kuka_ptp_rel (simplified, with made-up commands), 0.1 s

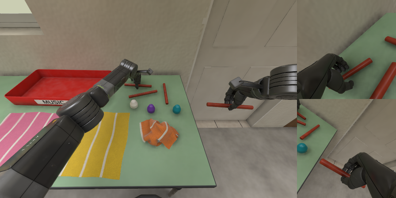R joints -13 147 -2 122 71 -21 86, 476 -335 143, 0 0 -100, 99 -15 0, 13, tips 14 31 125, 22 58 125, 4 60 125, -12 61 121, -28 57 109. L joints 83 -1 -63 25 45 -50 23, 763 67 17, 5 -1 -100, -99 10 -5, 38, tips 15 -21 124, 21 -73 125, 4 -73 125, -12 -74 122, -28 -76 110. Torso joints 207. Base. Head 0 38. Camera 143 -1 515, 70 0 -71, 0 -100 0

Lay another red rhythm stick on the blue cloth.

R: GRIP(0.4)
L: GRIP(33.5)
L: SET_thumb({thumb_x 0.0, thumb_y -3.5, thumb_z -0.5})
L: SET_index({index_x 0.0, index_y 1.6, index_z 0.0})
L: SET_ring({ring_x 0.0, ring_y 1.0, ring_z 0.0})
L: SET_little({little_x 0.0, little_y 1.0, little_z 0.0})
